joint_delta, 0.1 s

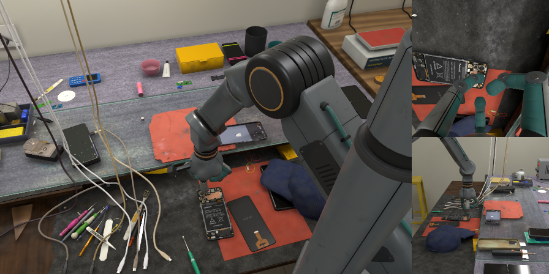R joints -69 50 98 -9 37 37, 249 490 768, 0 0 -100, 93 37 0, 9, tips 0 0 147, 16 10 108, -17 9 108. Torso joints 476. Camera -253 192 1577, 60 35 -72, 51 -86 0

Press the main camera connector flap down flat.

R504512504506481501501t500500500i500500500m500500500
